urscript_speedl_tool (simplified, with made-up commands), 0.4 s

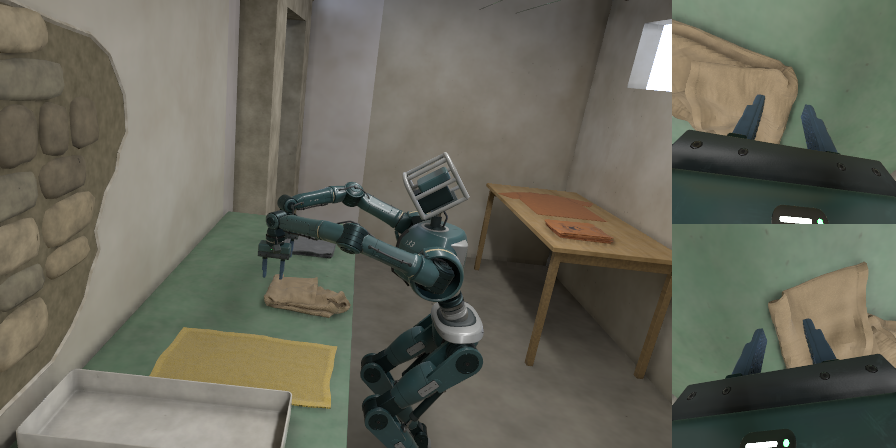R -140 747 1840, -1 100 0, 100 1 -6, 48. L -155 746 1625, -1 100 0, -100 -1 5, 48. Base. Camera 866, 3 31 95, 100 -10 0

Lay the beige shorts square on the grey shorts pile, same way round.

right: speedl(in_tool([0.016, 0.098, -0.078, 0.09, -0.01, 0.00]), a=5)
right: rq_move(136)
left: speedl(in_tool([-0.007, -0.097, -0.077, -0.09, -0.01, 0.00]), a=5)
left: rq_move(143)
set_base([0.000, 0.000, 0.000])
